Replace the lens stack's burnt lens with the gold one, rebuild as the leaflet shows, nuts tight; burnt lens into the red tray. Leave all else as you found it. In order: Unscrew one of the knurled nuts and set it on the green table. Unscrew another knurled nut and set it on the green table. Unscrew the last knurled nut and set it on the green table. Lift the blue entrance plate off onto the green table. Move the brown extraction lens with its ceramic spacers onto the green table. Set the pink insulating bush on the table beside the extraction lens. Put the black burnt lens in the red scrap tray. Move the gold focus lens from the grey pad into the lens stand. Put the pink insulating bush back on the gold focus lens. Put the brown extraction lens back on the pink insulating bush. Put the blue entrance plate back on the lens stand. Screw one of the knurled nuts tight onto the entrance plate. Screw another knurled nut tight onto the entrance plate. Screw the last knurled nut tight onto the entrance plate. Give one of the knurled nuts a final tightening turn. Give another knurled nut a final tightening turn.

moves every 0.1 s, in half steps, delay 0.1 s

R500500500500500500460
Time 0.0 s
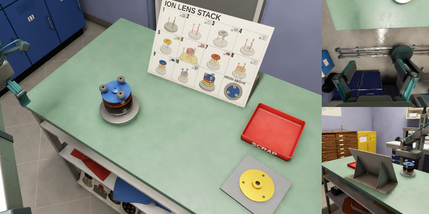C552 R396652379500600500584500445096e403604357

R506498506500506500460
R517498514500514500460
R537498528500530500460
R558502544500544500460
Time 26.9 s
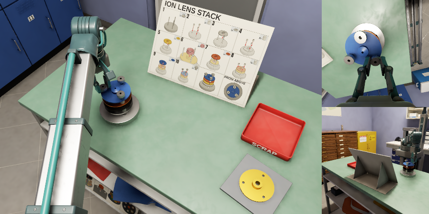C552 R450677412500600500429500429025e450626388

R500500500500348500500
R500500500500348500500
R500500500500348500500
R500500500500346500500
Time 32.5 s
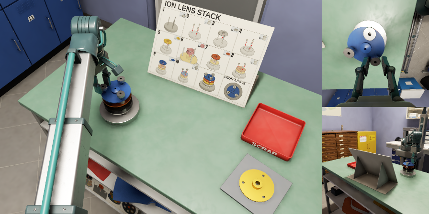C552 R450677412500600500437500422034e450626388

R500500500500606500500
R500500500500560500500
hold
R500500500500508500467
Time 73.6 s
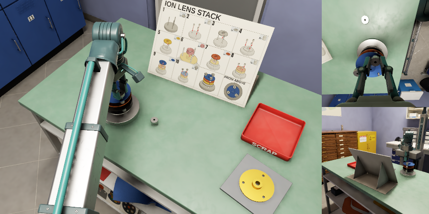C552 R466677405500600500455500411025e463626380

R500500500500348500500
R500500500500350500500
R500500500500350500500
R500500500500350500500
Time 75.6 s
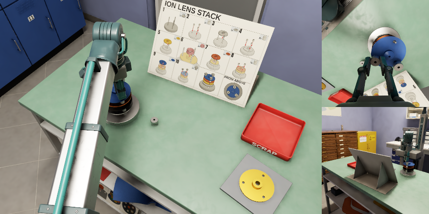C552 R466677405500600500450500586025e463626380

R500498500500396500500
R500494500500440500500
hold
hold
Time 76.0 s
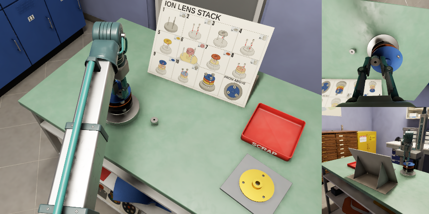C552 R466677405500600500408500540025e463626381

hold
hold
R500478500
R500456500500504500500
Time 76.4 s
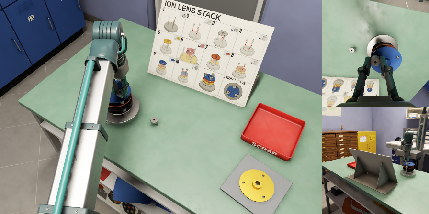C552 R466676405500600500407500536025e463625381

R503436500500528500500
R510430501500554500500
R527436504500576500500
R545448509500588500500
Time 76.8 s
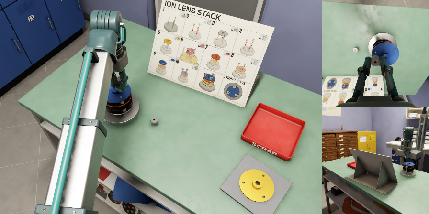C552 R466667405500600500414500551025e464618381

R562474512500592500500
R571502514500594500500
R572526513500594500500
R568542512500594500500
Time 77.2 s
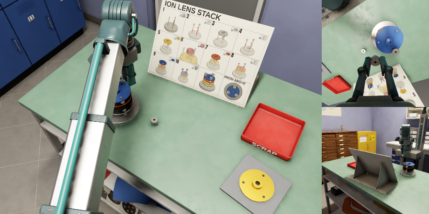C552 R476663407500600500450500586025e471613383

R564552510499592499500
R558558510499592499500
R555562510499594499500
R551566509501594499500
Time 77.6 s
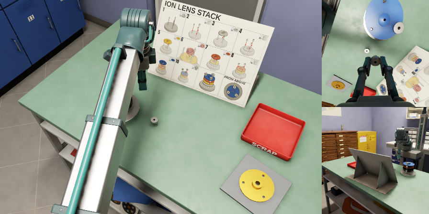C552 R486671408500600500498500600025e480619385

R547568507501594499500
R541570507501594499500
R535574507500594500500
R533576507500594500500
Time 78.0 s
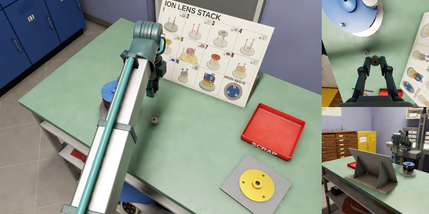C552 R493682410500600500548500587025e487629386

R527578504500594500500
R520578503500590500500
R513580501500576500500
R507576501500558500500
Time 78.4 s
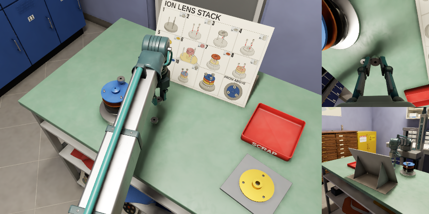C552 R497695410500600500585500553025e491640386

R503566500500536500500
R500548500
R500530500
R500514500
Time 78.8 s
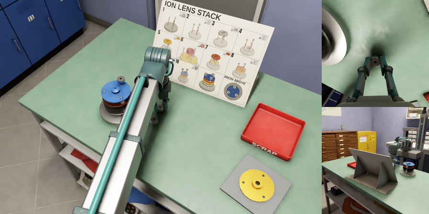C552 R498705410500600500594500534025e492649387

hold
hold
R500502500500500500511
hold
hold
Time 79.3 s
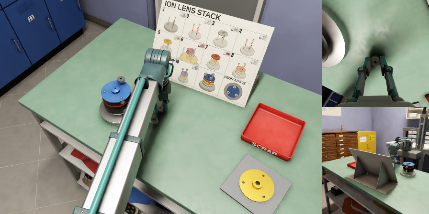C552 R498706410500600500594500534025e492651386

hold
hold
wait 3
R500480500500504500500
R500458500500512500500
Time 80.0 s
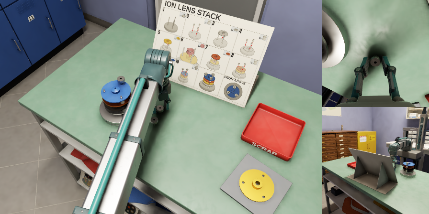C552 R498706410500600500594500534036e492651386

R499432501500534500500
R496414501500558500500
R492404503500578500500
R484398504500588500500
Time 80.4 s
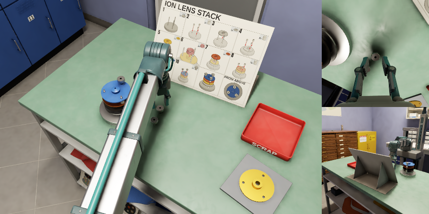C552 R498698411500600500598500520036e491644387

R476398507500592500500
R467400510500594500500
R456406515500594500500
R445412518500594500500
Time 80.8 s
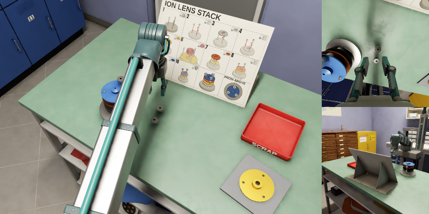C552 R495681412500600500596500471036e489629388

R432424522500594500500
R421438528500594500500
R409458531500594500500
R405476532499594501500
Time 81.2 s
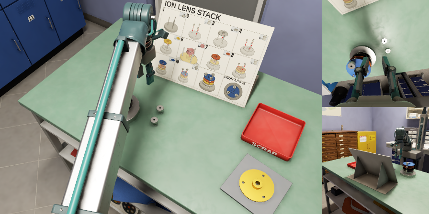C552 R485668415500600500569500428036e480618391

R405498532500592500500
R411516529501586501500
R433530521501570501500
R458536514501552501500
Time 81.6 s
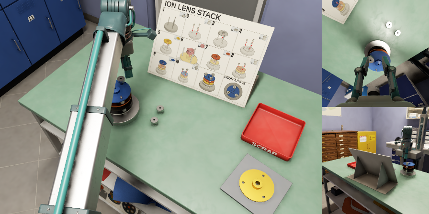C552 R470666420501600500525500403036e467616396

R479528507
R490516504500514500500
hold
hold
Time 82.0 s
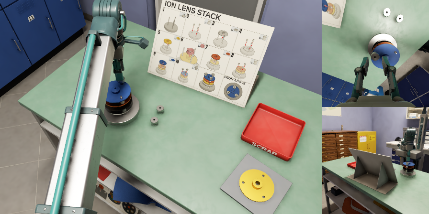C552 R464671422500600500503500400036e462620397

hold
R501516499500500500497
R501532499
R501542499
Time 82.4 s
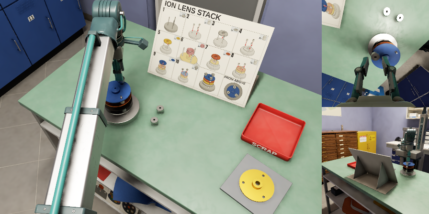C552 R464672422500600500502500400036e462620398

R500540500
R500526500
hold
R500504500
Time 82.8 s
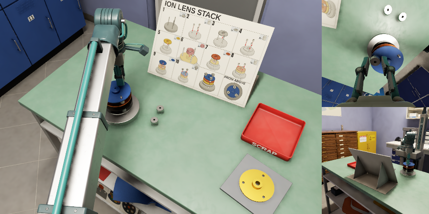C552 R464678422500600500502500400033e462626397

R500500500500500500467
hold
R500500500
hold
hold
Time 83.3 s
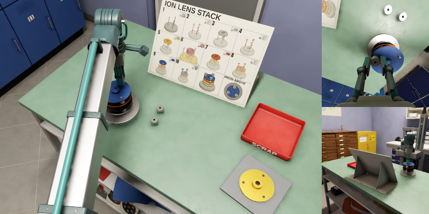C552 R464678422500600500502500400025e462626397

hold
hold
hold
R500500500500456500500
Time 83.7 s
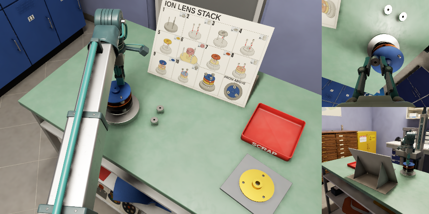C552 R464678422500600500502500400024e462626397

R500500500500410500500
R500500500500372500500
R500500500500358500500
R500500500500354500500
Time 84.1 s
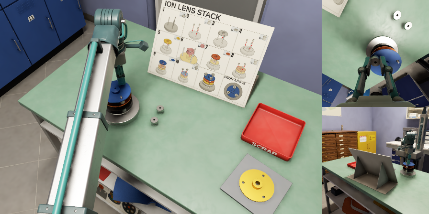C552 R464678422500600500537500407024e462626397

R500500500500354500500
R500500500500354500500
R500500500500354500500
R500500500500354500500
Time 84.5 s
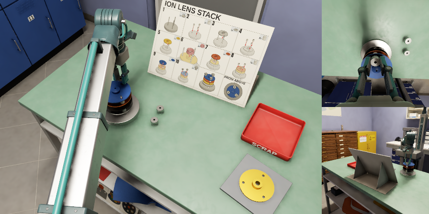C552 R464678422500600500592500461024e462626397

R501500499500354500500
R501500499499354499500
R501500499499354499500
R501500499500354500500
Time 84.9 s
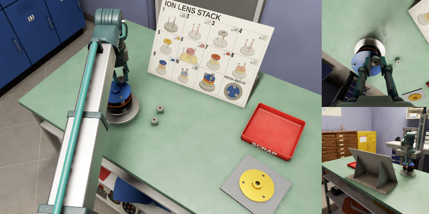C552 R464678422500600500592500539024e462626397

R501500499500354500500
R501500499500354500500
R501500499500354500500
R501500499500354500500
